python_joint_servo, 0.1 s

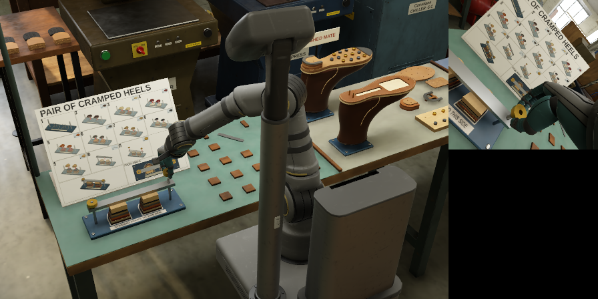R joints 5 11 44 121 -59 33 82, 432 217 121, 0 0 -100, 100 2 0, 23, tips 12 21 104, 17 57 105, 4 56 105. Torso joints 522. Base. Camera -814 614 1133, 74 -34 -59, -43 -90 -2
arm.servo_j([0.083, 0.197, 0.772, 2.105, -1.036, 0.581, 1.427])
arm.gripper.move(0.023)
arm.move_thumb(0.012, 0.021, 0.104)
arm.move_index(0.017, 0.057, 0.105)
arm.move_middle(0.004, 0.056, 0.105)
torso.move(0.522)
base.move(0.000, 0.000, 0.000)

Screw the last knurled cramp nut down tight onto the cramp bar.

arm.servo_j([0.078, 0.202, 0.769, 2.108, -1.048, 0.579, 1.439])
arm.gripper.move(0.007)
arm.move_thumb(0.014, 0.032, 0.102)
arm.move_index(0.017, 0.049, 0.103)
arm.move_middle(0.004, 0.054, 0.104)
